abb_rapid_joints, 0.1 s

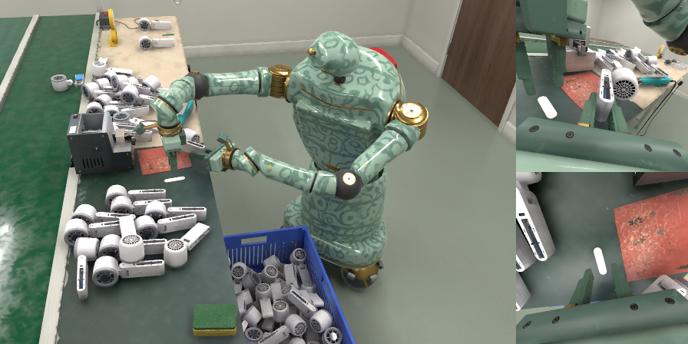R joints 123 42 -78 72 139 -134 -61, 690 -319 806, -1 0 -100, -64 -77 0, 32. L joints 96 -9 -73 69 105 -30 152, 591 -305 802, 4 -98 -20, -100 -4 -1, 19. Torso joints 39. Camera 1566 538 1685, -68 -42 -60, -55 84 3
T_ROB_R: MoveAbsJ [122.8,42.4,-78.0,71.9,138.6,-134.2,-60.8], vmax, fine, tool0;
T_ROB_R: g_MoveTo 32.0;
T_ROB_L: MoveAbsJ [96.5,-9.1,-73.4,69.4,104.9,-30.0,152.4], vmax, fine, tool0;
T_ROB_L: g_MoveTo 19.0;
Set_torso [39.1];

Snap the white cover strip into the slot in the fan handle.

T_ROB_R: MoveAbsJ [122.1,42.4,-77.6,72.0,137.8,-133.8,-61.5], vmax, fine, tool0;
T_ROB_L: MoveAbsJ [96.4,-9.1,-73.3,69.4,105.0,-29.9,152.3], vmax, fine, tool0;
T_ROB_L: g_MoveTo 0.2;
